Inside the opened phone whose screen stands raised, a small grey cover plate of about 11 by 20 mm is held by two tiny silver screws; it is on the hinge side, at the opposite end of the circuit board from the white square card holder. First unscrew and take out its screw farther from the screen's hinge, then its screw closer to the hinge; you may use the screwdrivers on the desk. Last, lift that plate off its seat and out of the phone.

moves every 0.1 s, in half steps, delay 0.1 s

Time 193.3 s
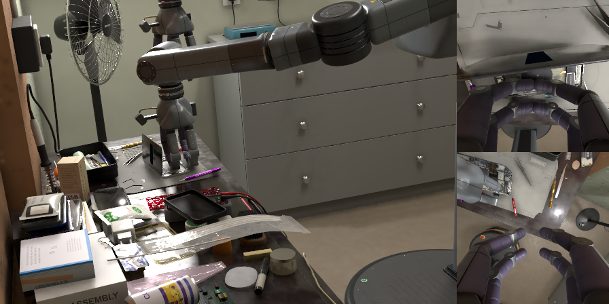C519 R454598705500600500437500577024t522478676i522522676m478522676r478478676e523551786 L455644654504600502472499596000t522509655i522494655m478493656r478508656e547563606

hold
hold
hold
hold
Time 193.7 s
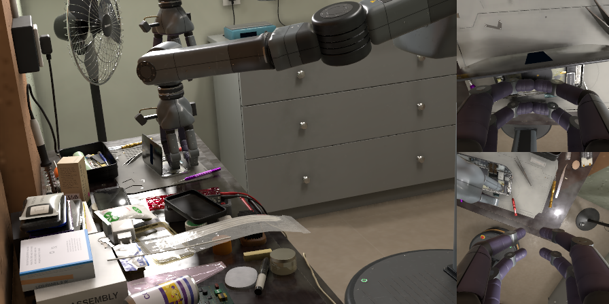C519 R454598705500600500437500577024t522478676i522522676m478522676r478478676e523551786 L455644654504600502472499596000t522509655i522494655m478493656r478508656e547563606

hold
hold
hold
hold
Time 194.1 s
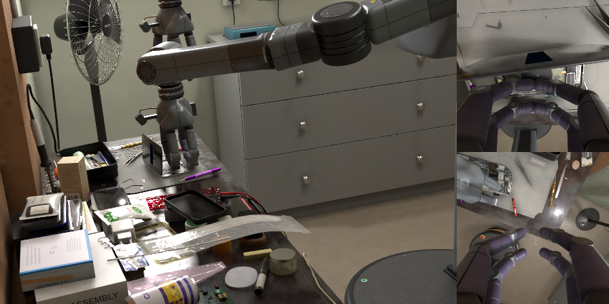C519 R454598705500600500437500577024t522478676i522522676m478522676r478478676e523551786 L455644654504600502472499596000t522509655i522494655m478493656r478508656e547563606

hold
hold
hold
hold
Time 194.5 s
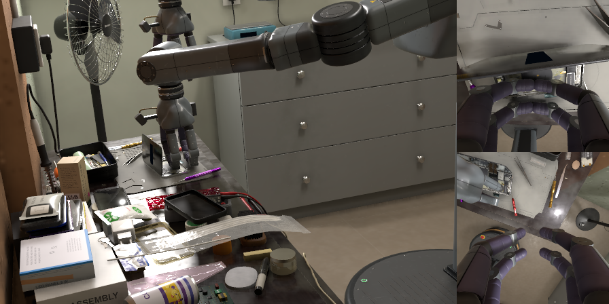C519 R454598705500600500437500577024t522478676i522522676m478522676r478478676e523551786 L455644654504600502472499596000t522509655i522494655m478493656r478508656e547563606

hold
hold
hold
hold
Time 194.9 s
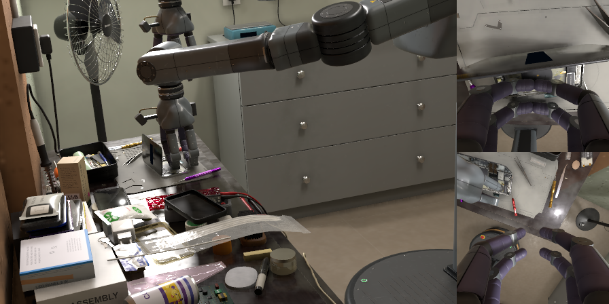C519 R454598705500600500437500577024t522478676i522522676m478522676r478478676e523551786 L455644654504600502472499596000t522509655i522494655m478493656r478508656e547563606

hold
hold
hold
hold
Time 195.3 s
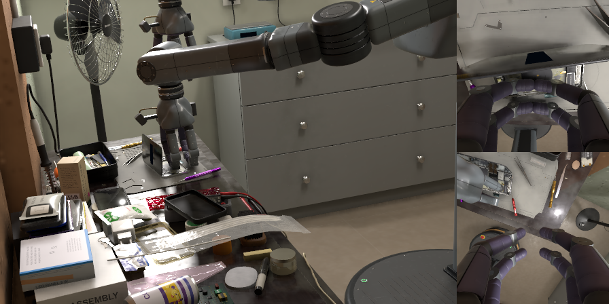C519 R454598705500600500437500577024t522478676i522522676m478522676r478478676e523551786 L455644654504600502472499596000t522509655i522494655m478493656r478508656e547563606

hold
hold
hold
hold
